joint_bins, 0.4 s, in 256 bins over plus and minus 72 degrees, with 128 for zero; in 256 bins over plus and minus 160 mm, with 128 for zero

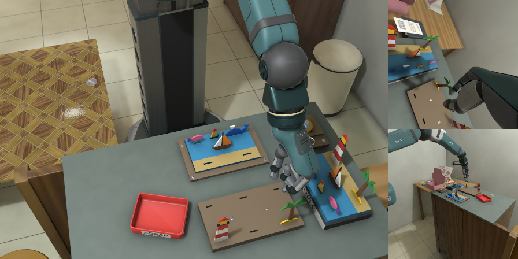R joints 3 58 58 35 -25, 780 -38 1059, -11 -25 -96, 94 28 -18, 6, tips 15 32 125, 15 61 126, 6 44 74. Torso joints 771. Base. Camera 1121 -341 1717, -60 22 -77, 34 94 0

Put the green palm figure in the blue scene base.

129 132 131 104 163 16 128 128 128 128 128 128 128 128 128 128 128 128 128
